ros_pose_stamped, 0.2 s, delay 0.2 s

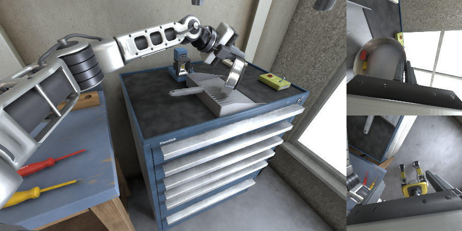R 340 33 1291, 0 0 -100, 0 -100 0, 110. L 692 34 1114, 57 -70 -42, 5 -48 87, 5. Camera 119 33 1297, 71 30 -64, 39 -92 0
right_pose: {position: {x: 0.3398, y: 0.0329, z: 1.2906}, orientation: {x: -1.000, y: -0.001, z: 0.000, w: 0.001}}
right_gripper: {position: 0.1100}
left_pose: {position: {x: 0.6917, y: 0.0344, z: 1.1142}, orientation: {x: 0.824, y: 0.172, z: 0.248, w: 0.479}}
left_gripper: {position: 0.0055}

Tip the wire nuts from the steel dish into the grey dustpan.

right_pose: {position: {x: 0.3395, y: 0.0329, z: 1.2906}, orientation: {x: -1.000, y: 0.000, z: 0.000, w: 0.001}}
left_pose: {position: {x: 0.6926, y: 0.0786, z: 1.1181}, orientation: {x: 0.744, y: 0.209, z: 0.217, w: 0.596}}
left_gripper: {position: 0.0004}
